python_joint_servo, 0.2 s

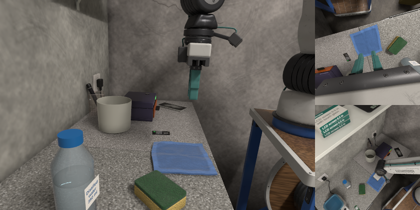R joints -30 5 126 1 49 22, 608 186 971, 0 1 -100, -12 99 1, 24. Camera 603 682 1079, 18 -94 -28, -98 -20 4
arm.servo_j([-0.522, 0.087, 2.200, 0.010, 0.852, 0.391])
arm.gripper.move(0.024)

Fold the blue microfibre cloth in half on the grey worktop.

arm.servo_j([-0.435, 0.131, 2.238, -0.006, 0.771, 0.271])
